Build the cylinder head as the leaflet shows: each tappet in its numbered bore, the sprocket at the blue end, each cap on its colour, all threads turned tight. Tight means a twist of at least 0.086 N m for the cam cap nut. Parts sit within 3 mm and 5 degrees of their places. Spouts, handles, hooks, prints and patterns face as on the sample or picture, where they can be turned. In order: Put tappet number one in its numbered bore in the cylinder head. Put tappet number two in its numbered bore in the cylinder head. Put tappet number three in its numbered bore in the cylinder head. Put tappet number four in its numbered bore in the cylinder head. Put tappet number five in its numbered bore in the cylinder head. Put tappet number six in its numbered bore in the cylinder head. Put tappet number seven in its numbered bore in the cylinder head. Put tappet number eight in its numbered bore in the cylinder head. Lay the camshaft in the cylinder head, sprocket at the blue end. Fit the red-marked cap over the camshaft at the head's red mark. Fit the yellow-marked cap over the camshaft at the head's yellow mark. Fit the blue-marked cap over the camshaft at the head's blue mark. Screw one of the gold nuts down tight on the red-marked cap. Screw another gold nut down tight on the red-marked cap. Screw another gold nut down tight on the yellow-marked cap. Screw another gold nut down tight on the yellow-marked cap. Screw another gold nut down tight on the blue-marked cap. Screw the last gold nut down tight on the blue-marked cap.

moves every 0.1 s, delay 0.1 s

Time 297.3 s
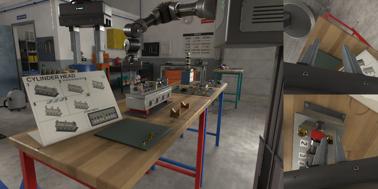C512 R485542520500600500400500505012e534440539 L467505364500600500403500523048e477415308

R499500500500560500500
R499500500500564500500e503509503
R499500500500563501500
R499500500500563501500
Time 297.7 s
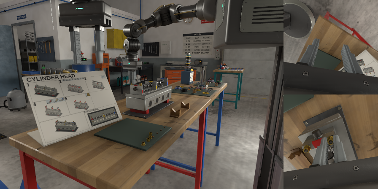C512 R485542520501600500432501573012e535444540 L467505364500600500403500523048e477415308

R499500500500564500500
R499500500500564500500
R499500500500564500500
R499500500500564500500e501504501
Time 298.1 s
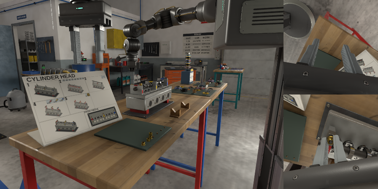C512 R485542520500600500509500600012e536448541 L467505364500600500403500523048e477415308

R499500500500563500500e499498500
R499500500500563500500
R499500500500563500500e500498500
R499500500500563500500
